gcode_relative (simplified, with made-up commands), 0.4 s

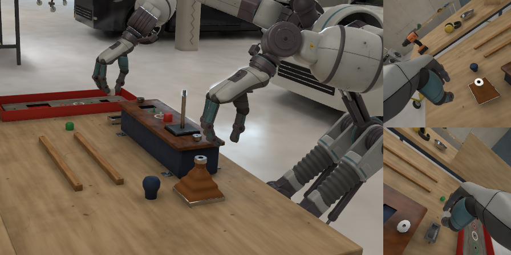R 800 -113 136, 1 0 -100, 98 19 1, 17, tips 22 38 153, 31 75 154, 6 75 154. L 654 595 198, 1 0 -100, -98 -19 -1, 34, tips 21 -30 154, 30 -85 155, 6 -85 154. Base. Camera 1107 1713 606, -30 -90 -31, -95 30 6

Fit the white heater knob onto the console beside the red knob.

T1 G91 G1 X-46.7 Y93.6 Z29.8 A0.0 B0.0 C0.0 S2.1
